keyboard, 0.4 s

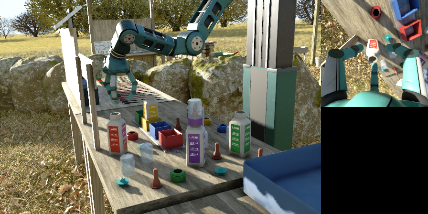R -163 248 1089, 2 100 1, 78 -1 -63, 62, tips 0 -39 153, 34 20 153, -34 19 153. Base. Camera 1250, -1 26 97, 100 5 0

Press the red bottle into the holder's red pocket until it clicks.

> a11 f19 s43 e6 j1
